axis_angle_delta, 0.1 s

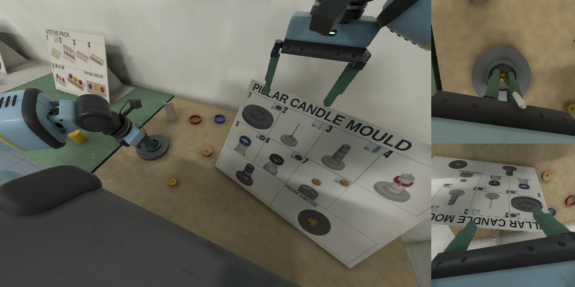R 520 -23 290, 0 0 -100, 0 100 0, 110. L 436 389 36, 39 -13 -91, -32 -95 0, 14. Camera 202 29 453, 59 24 -77, 38 -92 0

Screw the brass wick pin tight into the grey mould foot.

right position: 0.0 0.0 0.0
left gripper: 2.9
